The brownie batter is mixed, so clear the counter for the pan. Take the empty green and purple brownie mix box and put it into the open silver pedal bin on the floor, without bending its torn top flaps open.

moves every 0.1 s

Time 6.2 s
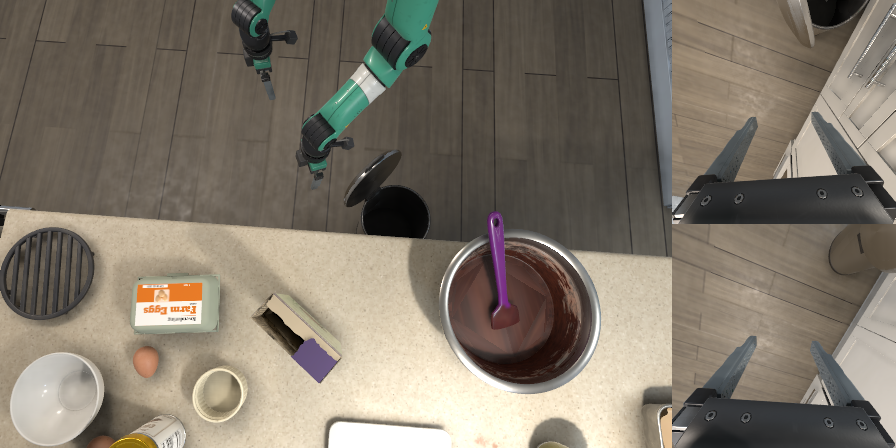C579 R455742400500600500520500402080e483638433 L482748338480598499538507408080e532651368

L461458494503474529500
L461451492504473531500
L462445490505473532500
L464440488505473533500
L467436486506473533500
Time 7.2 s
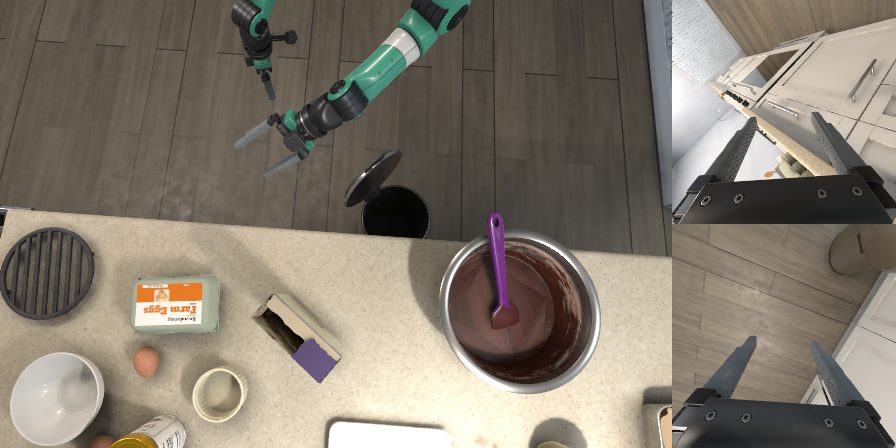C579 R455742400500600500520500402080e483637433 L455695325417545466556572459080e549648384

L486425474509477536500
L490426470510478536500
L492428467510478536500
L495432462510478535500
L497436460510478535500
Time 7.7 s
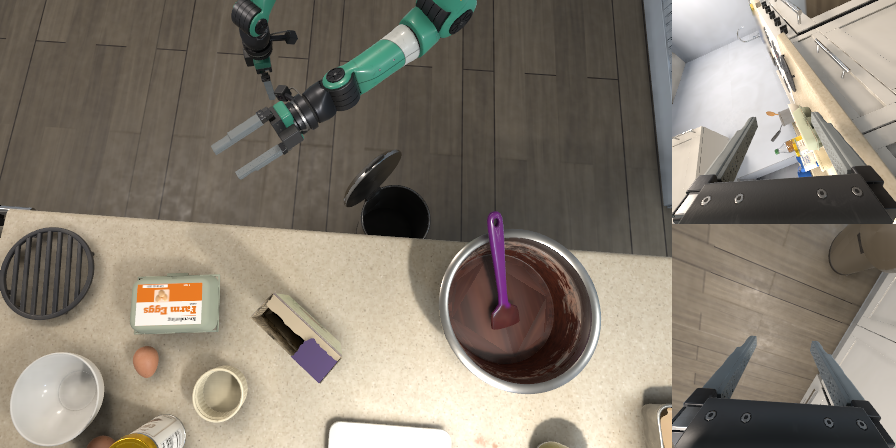C579 R455742400500600500520500402080e483638433 L452664311419507442520597484080e551648383

L501441457511478535500
L503446455511477535500
L506453453512476534500
L507459452513476533500
L509467452514475532500
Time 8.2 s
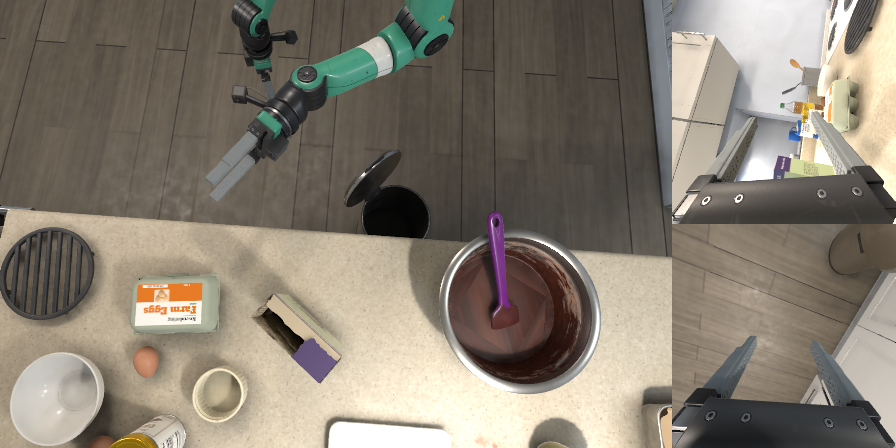C579 R455742400500600500520500402080e483638433 L454644293443485419476597498080e542651374

L511473452514475531500
L513479452515474530500
L514483452515474529500
L515487453516473529500
L516489454517473528500
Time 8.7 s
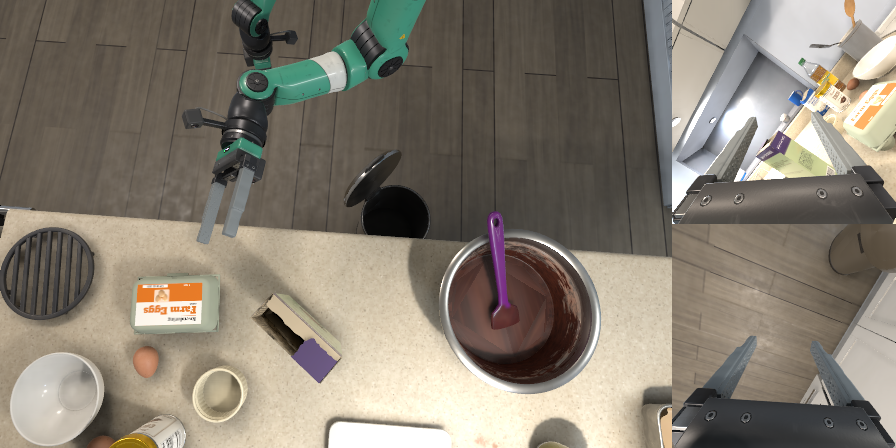C579 R455742400500600500520500402080e483638433 L461634270490489401432573499080e521650363

L516492456517473528500
L517494458518473528500
L518496460518473527500
L519498463519474527500
L519499465519474527500
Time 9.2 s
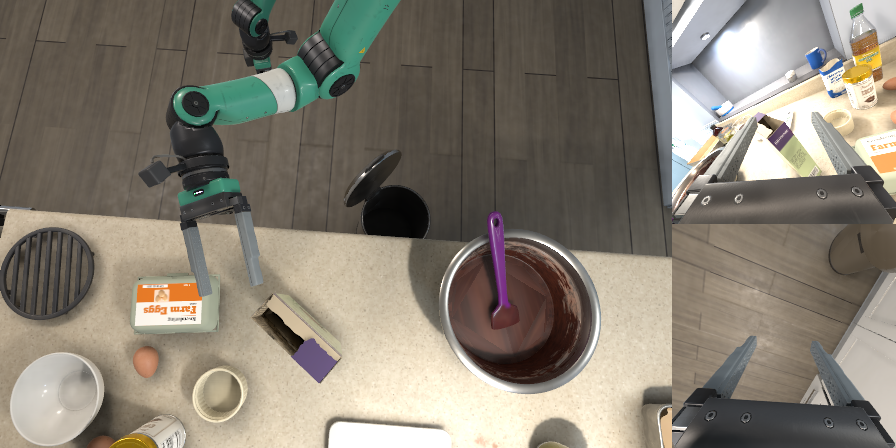C579 R455742400500600500520500402080e483638433 L469633253528518406411541482080e499640347

L519500468519474528500
L519501471519474528500
L520503474519474527500
L522505478520475527500
L523506481520475527500
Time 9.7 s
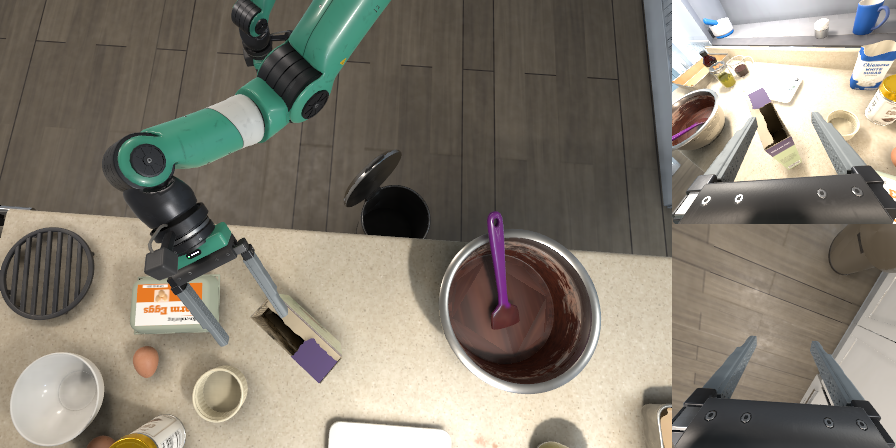C579 R455742400500600500520500402080e483638433 L478634241545557431413512453080e488621326

L523506485520476526500
L523507489520477524500
L521507493518480521500
L518508496515483518500
L514507499512487514500
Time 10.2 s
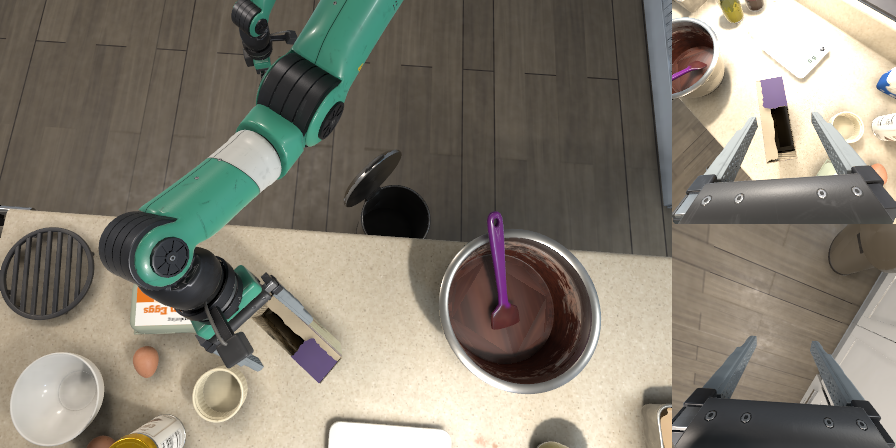C579 R455742400500600500520500402080e483638433 L487637237537585464430501429080e493602309

L510505500509490510500
L506503500505494506500
L502501500
hold
hold
hold
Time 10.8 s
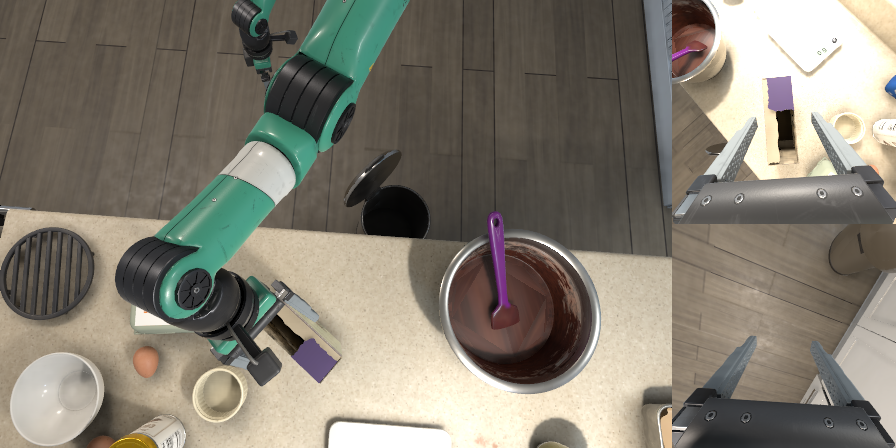C579 R455742400500600500520500402080e483638433 L489638237533590471435500424080e496597305

L504503502
L507506503500501500495
L507511504
L504514502
L501519501500500500495
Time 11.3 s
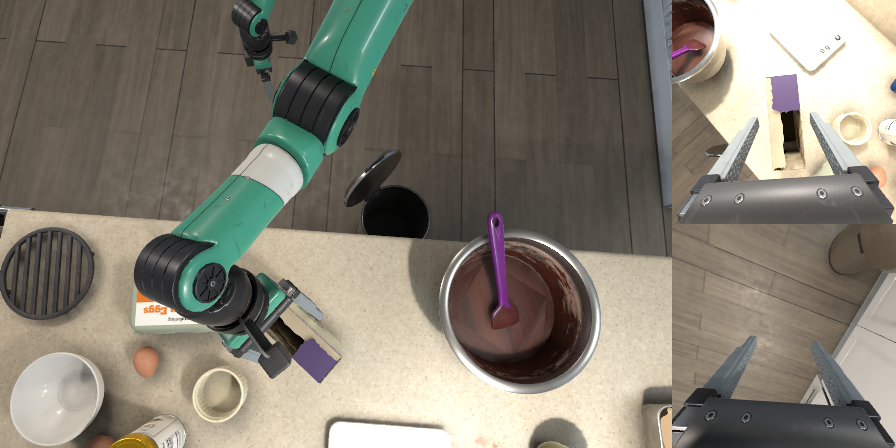C579 R455742400500600500520500402080e483638433 L491642238533590471434500425071e497602306

L500521500
L500521500500500500495
L500519500
L500516500500500500495
L500512500
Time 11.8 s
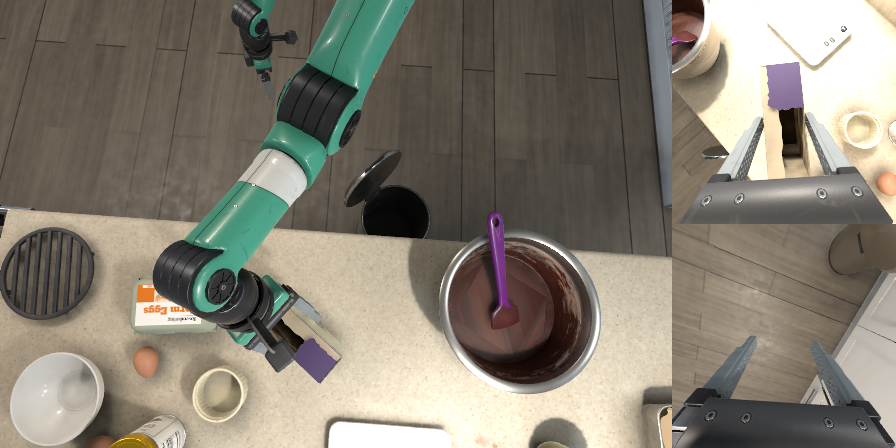C579 R455742400500600500520500402080e483638433 L491650238533590471434500425061e498605307

L500507500
hold
hold
L500500500500500500495
hold
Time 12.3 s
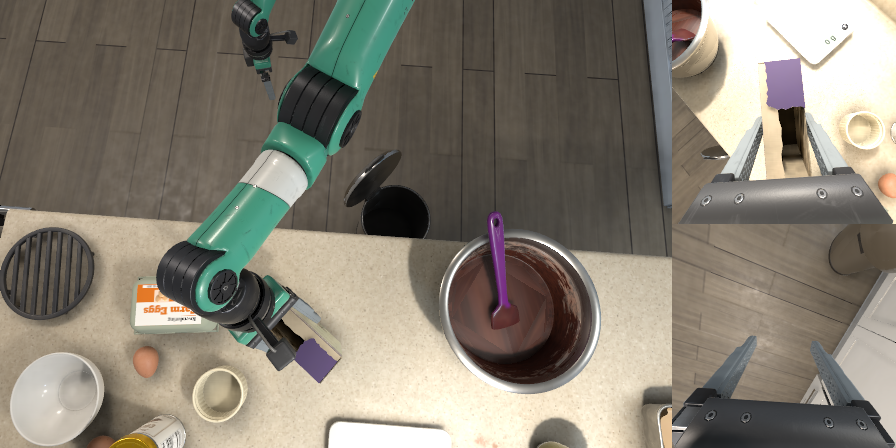C579 R455742400500600500520500402080e483638433 L491652238533590471434500425056e498606307

L500500500500500500495
hold
L500499500500500500495
hold
L500500500500500500495
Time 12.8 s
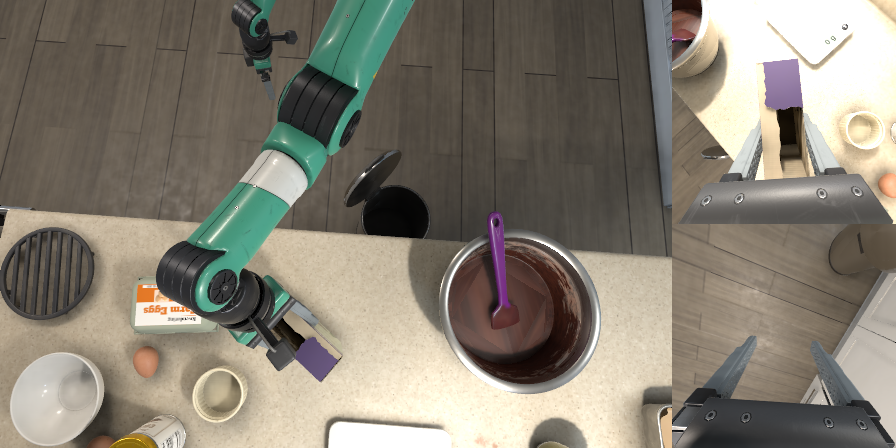C579 R455742400500600500520500402080e483638433 L491652238533590471434500425046e498606307

hold
L500499500
L500494500
L500487500500500500505
L500480500
L500477500
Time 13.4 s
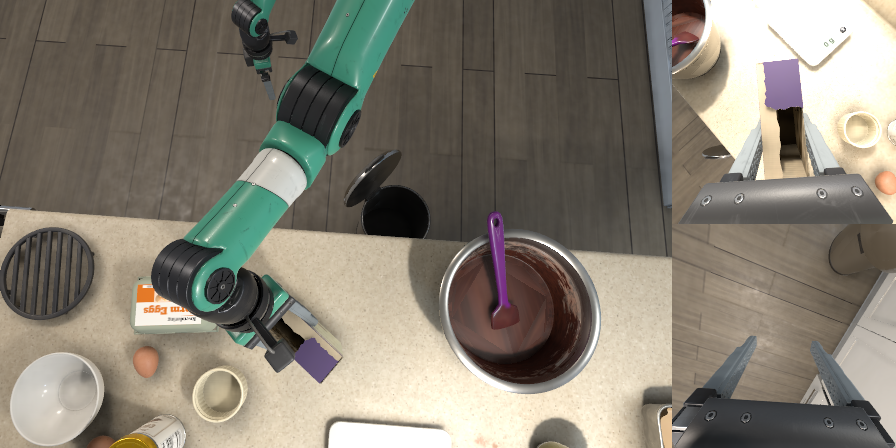C579 R455742400500600500520500402080e483638433 L491648238533590471434500425045e498605307

L500478500
L500482500
L500489500
hold
L500499500
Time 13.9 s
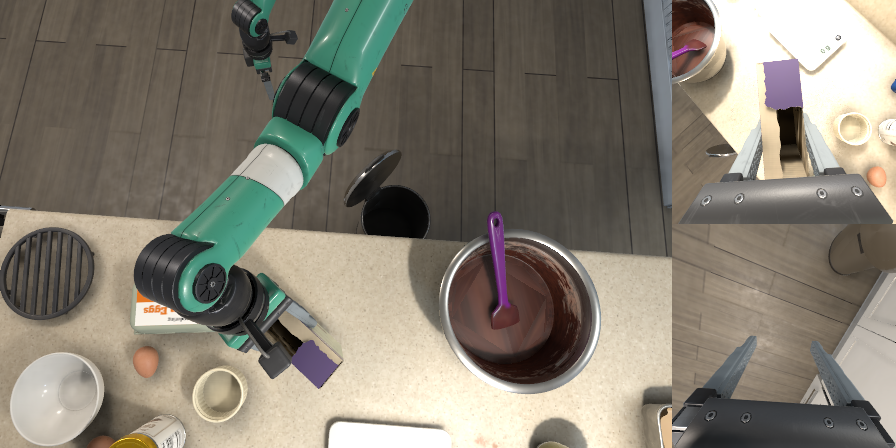C579 R455742400500600500520500402080e483638433 L491641238533590471434500425045e497602306

hold
hold
L495499503497502499500
L491498507495505497500
L485497514491508496500
L482496520488511495500
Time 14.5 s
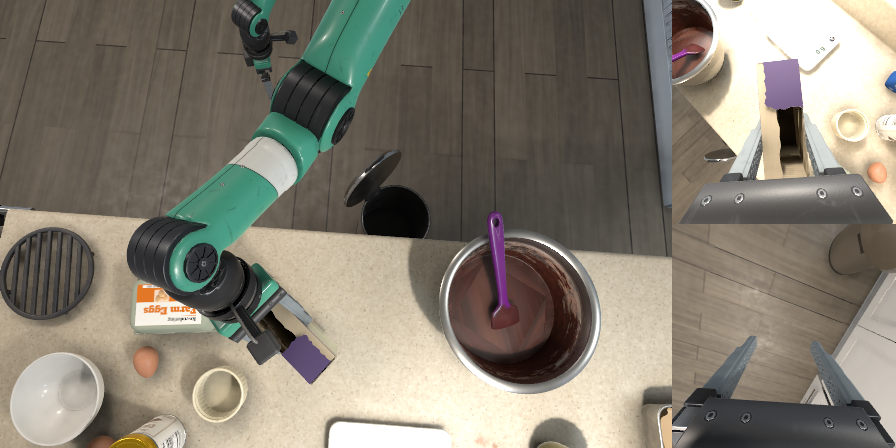C579 R455742400500600500520500402080e483638433 L488640240534587465431498428045e496607309

L478496529485513494500
L477496539484515494500
L477495549483516495500
L478495557483517496500
L479497565484518498500
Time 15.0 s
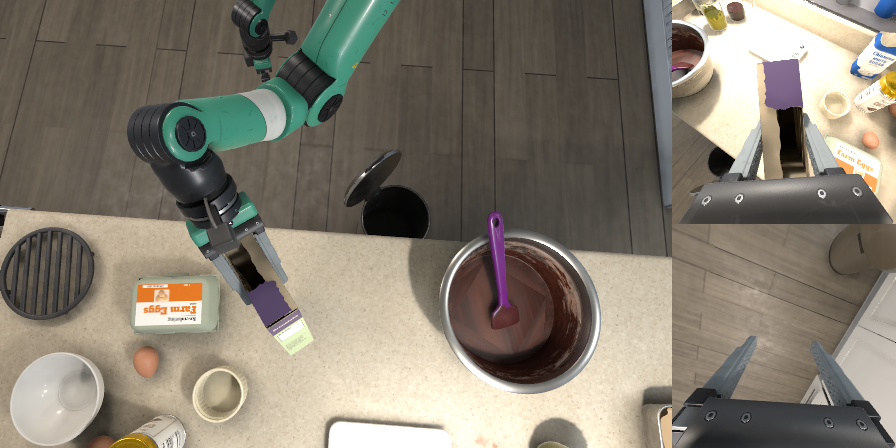C579 R455742400500600500520500402080e483637433 L478638257528573438416488447045e493628330

L480498571486518499500
L483501575488518501500
L486503577490518503500
L490508577493518504500
L495513577495518504500
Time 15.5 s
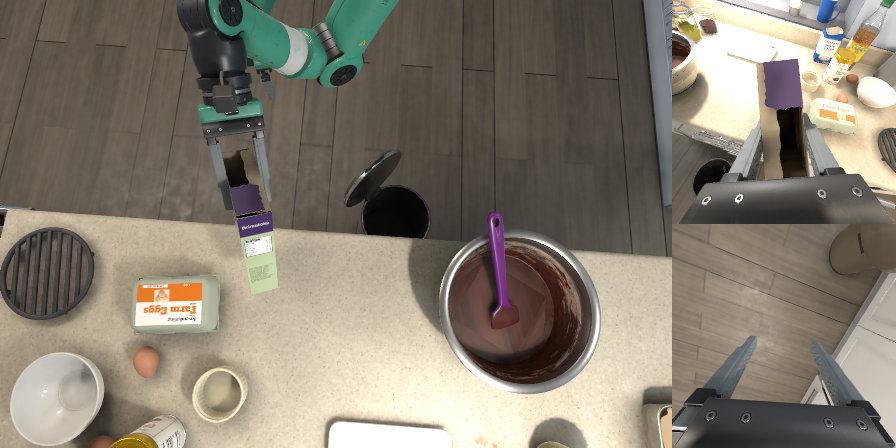C579 R455742400500600500520500402080e483637433 L470639290507560420405479476045e503644356

L500520575498518504500
L505527574500518503500
L513535569502518502500
L520543563504517499500
L529551552505516496500
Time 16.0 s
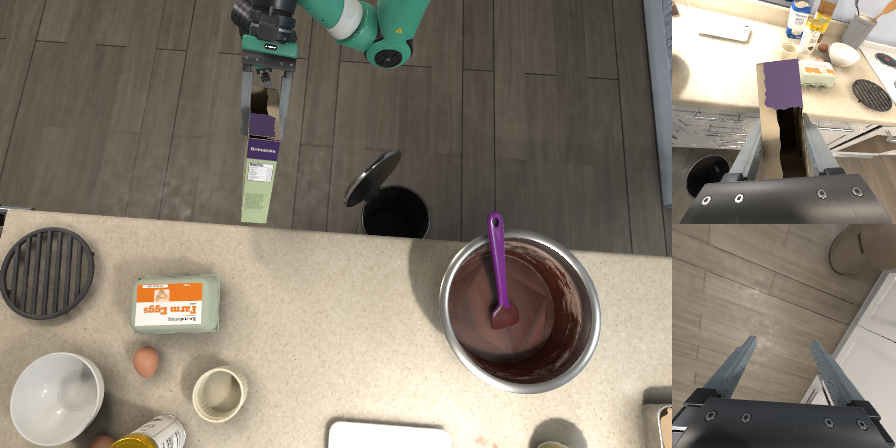C579 R455742400500600500520500402080e483637433 L473650321483559421403474502045e529651369

L536557541505514493500
L543561528504512492500
L548563516504510490500
L551563504503508490500
L553563496503506490500
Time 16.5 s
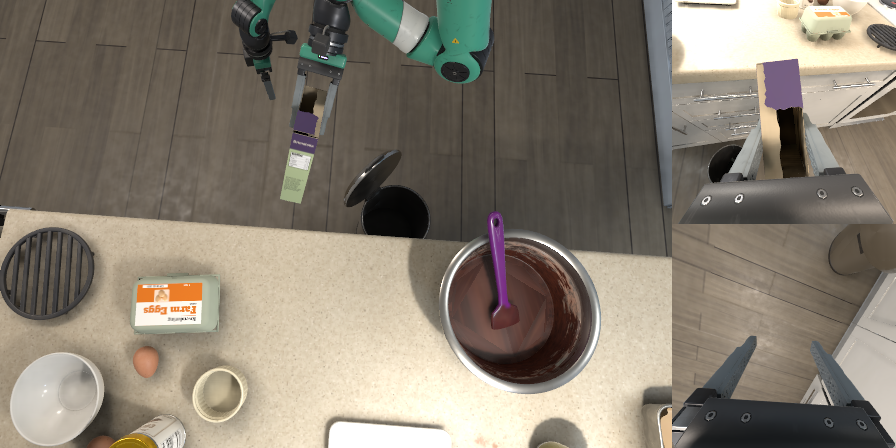C579 R455742400500600500520500402080e483637433 L491676333476565428403485518045e560645357

L555561490503504490500
L556560487504503491500
L556558486505503492500
L557558487506502492500
L557557488508502493500
